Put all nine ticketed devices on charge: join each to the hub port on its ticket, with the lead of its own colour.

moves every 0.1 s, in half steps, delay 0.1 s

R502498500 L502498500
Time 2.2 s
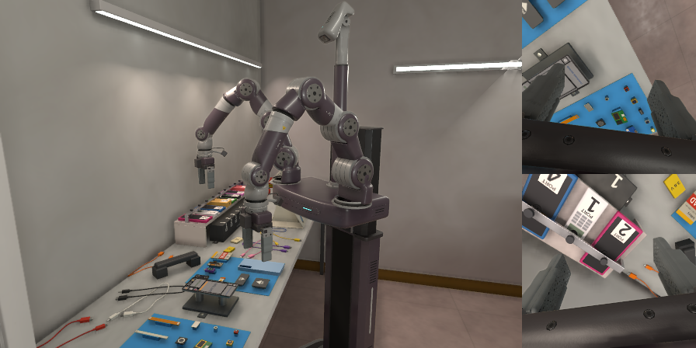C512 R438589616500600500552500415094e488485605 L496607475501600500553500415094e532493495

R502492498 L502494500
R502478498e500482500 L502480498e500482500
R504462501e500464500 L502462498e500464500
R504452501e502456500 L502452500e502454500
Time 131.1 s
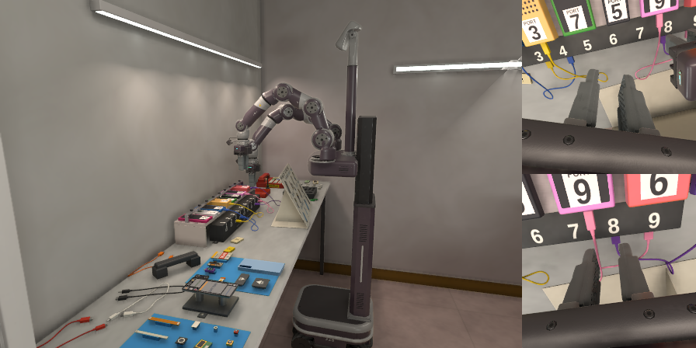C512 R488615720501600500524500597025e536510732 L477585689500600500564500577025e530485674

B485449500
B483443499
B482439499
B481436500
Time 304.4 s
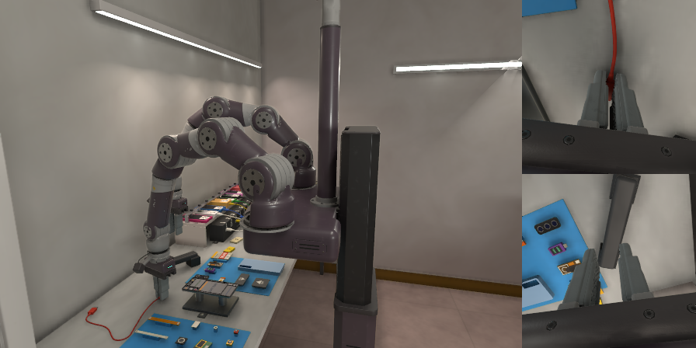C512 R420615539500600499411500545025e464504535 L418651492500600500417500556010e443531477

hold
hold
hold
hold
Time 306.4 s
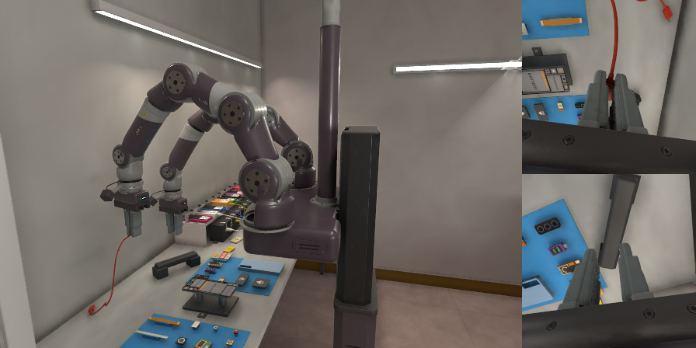C512 R420615539500600499411501545025e464504535 L407589476497600502413496549010e456487457

L486402487506486518500
L486402489508486520500
L486402491510486519500
L485404505512484519500
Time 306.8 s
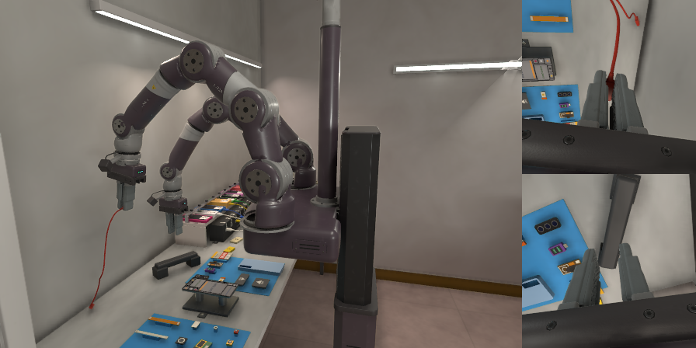C512 R420615539500600499411501545025e464504535 L403568473483598506410482539010e468477451

L487412524512482519500
L492432554514484513500
L497456579515486507500
L499480590516488503500
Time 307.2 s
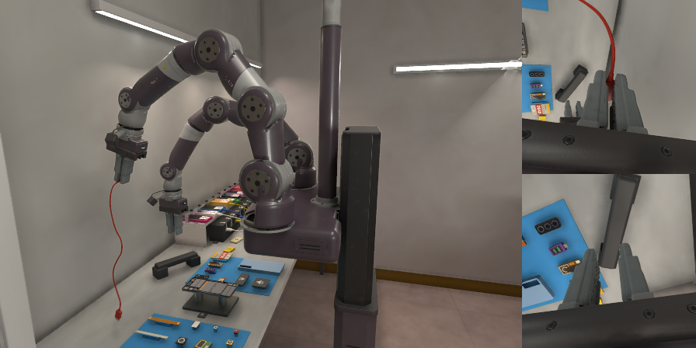C512 R420615539500600499411500545025e464504535 L401551481470595512409468525010e477471448

L502494586514492501500
L504500566510494500500
L505500544506496499500
L504500521
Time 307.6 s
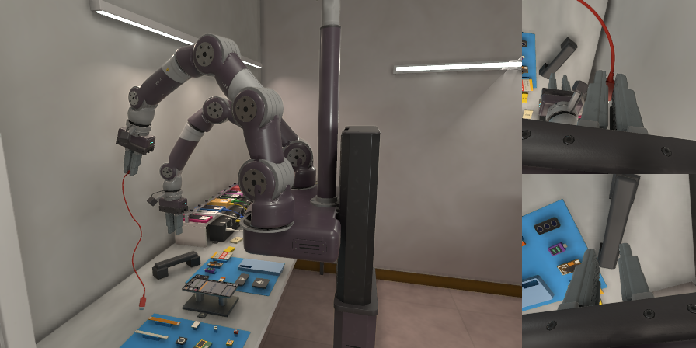C512 R420615539500600499411500545025e464504535 L400550497468593518408465517010e475473454

hold
hold
hold
L502498498
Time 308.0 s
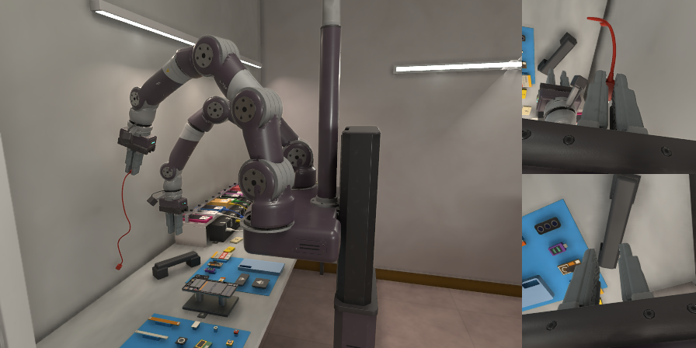C512 R420615539500600499411500545025e464504535 L400550499469593519408466516010e475473455

hold
hold
L503498497
hold
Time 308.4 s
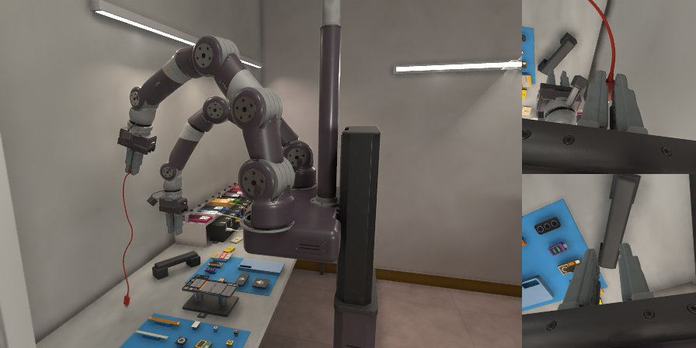C512 R420615539500600499411500545025e464504535 L400550499469593519408466516010e475473455

hold
hold
hold
hold
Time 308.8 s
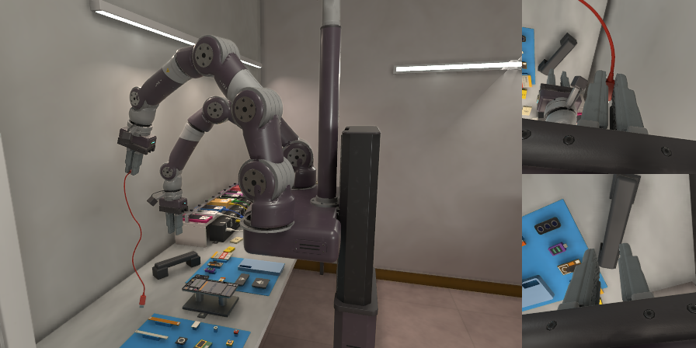C512 R420615539500600499411500545025e464504535 L400550498469593519408466516010e475473455

hold
hold
hold
hold
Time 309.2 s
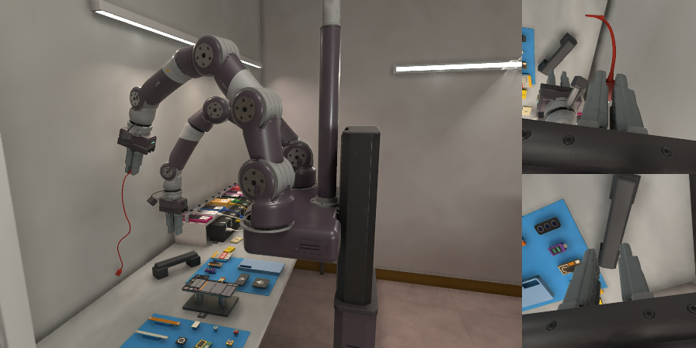C512 R420615539500600499411500545025e464504535 L400550498469593519408466516010e475473455

hold
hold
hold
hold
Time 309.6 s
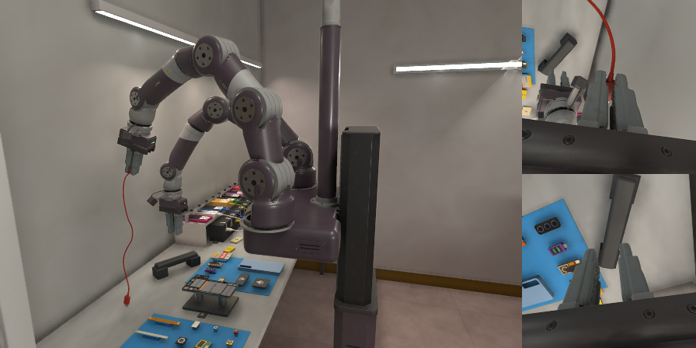C512 R420615539500600499411500545025e464504535 L400550498469593519408466516010e475473455

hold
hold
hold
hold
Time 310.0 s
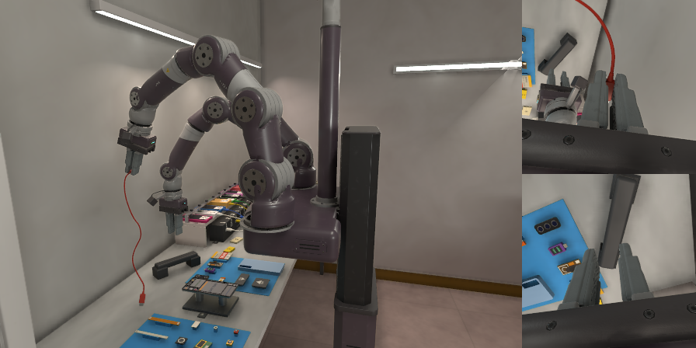C512 R420615539500600499411500545025e464504535 L400550498469593519408466516010e475473455

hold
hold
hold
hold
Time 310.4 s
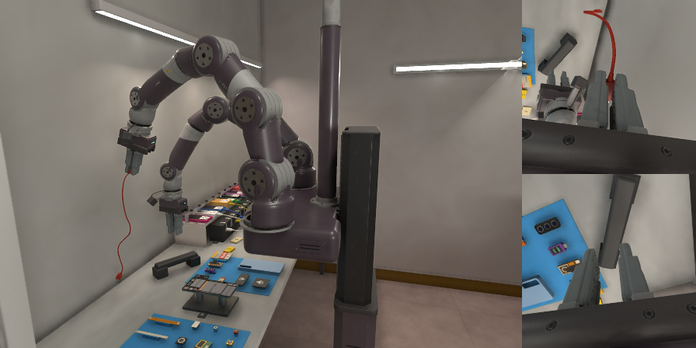C512 R420615539500600499411500545025e464504535 L400550498469593519408466516010e475473455

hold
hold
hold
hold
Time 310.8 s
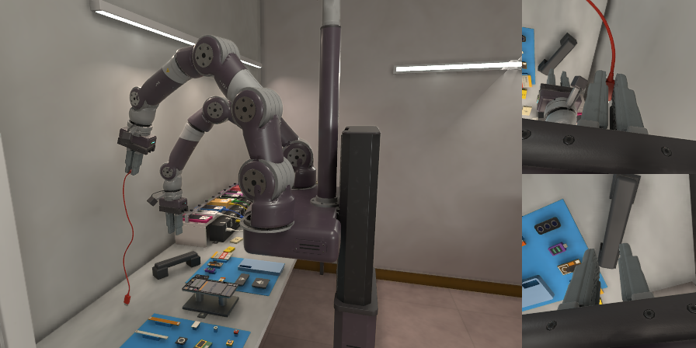C512 R420615539500600499411500545025e464504535 L400550498469593519408466516010e475473455

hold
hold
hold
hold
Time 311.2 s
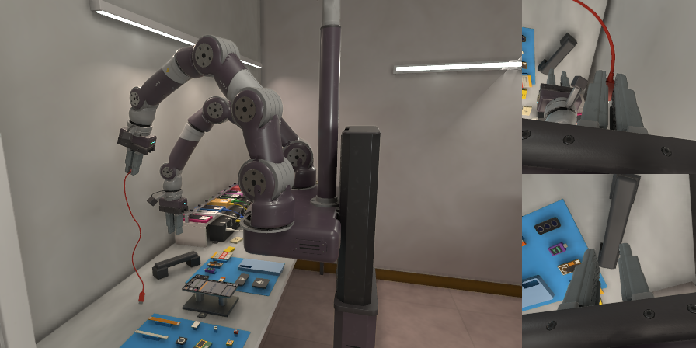C512 R420615539500600499411500545025e464504535 L400550498469593519408466516010e475473455

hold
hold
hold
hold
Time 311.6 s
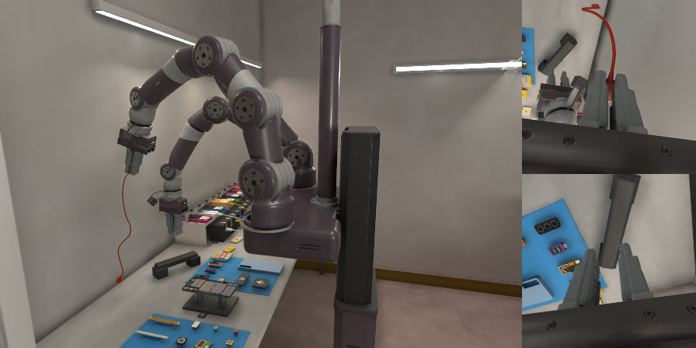C512 R420615539500600499411500545025e464504535 L400550498469593519408466516010e475473455

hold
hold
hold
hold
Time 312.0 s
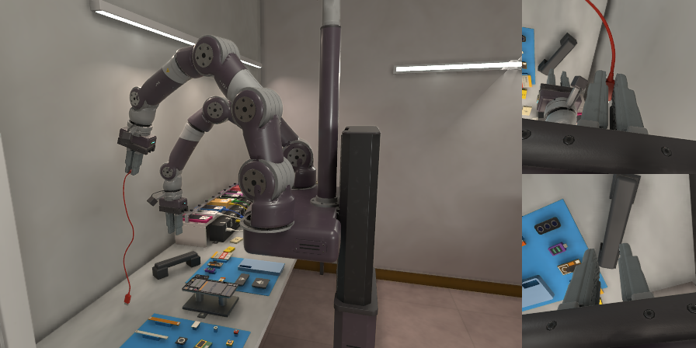C512 R420615539500600499411500545025e464504535 L400550498469593519408466516010e475473455

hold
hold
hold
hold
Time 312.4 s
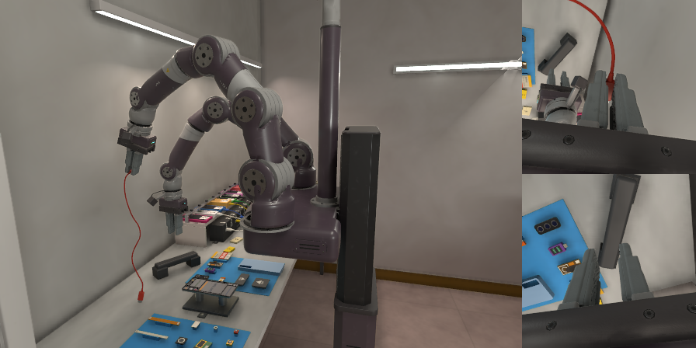C512 R420615539500600499411500545025e464504535 L400550498469593519408466516010e475473455

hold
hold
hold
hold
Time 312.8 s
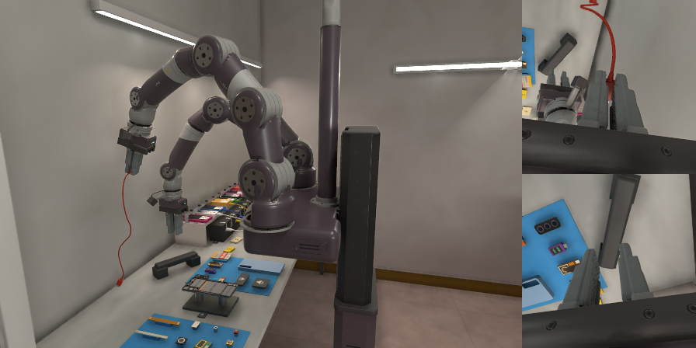C512 R420615539500600499411500545025e464504535 L400550498469593519408466516010e475473455

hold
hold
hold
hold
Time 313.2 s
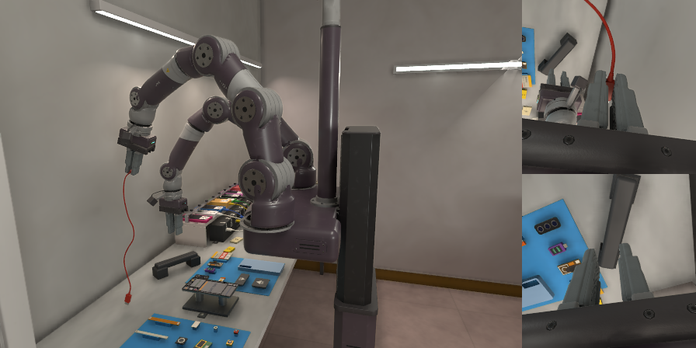C512 R420615539500600499411500545025e464504535 L400550498469593519408466516010e475473455

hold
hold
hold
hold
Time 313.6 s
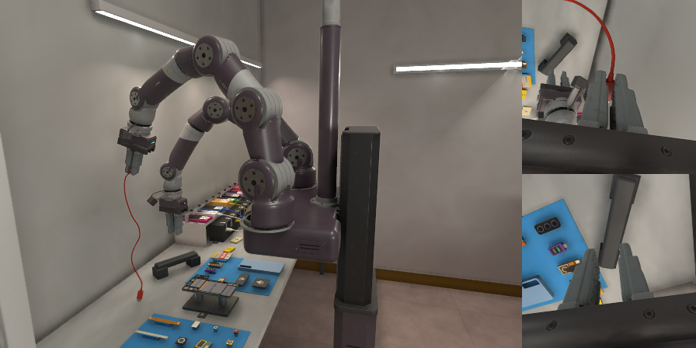C512 R420615539500600499411500545025e464504535 L400550498469593519408466516010e475473455

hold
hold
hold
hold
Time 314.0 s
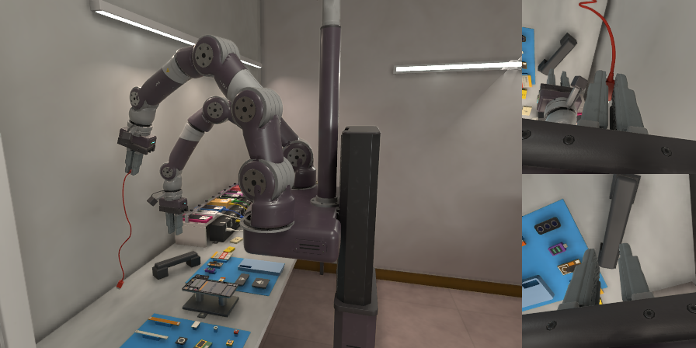C512 R420615539500600499411500545025e464504535 L400550498469593519408466516010e475473455

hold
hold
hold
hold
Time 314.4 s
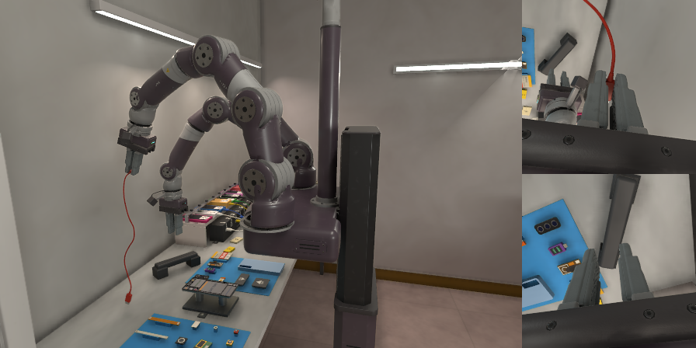C512 R420615539500600499411500545025e464504535 L400550498469593519408466516010e475473455

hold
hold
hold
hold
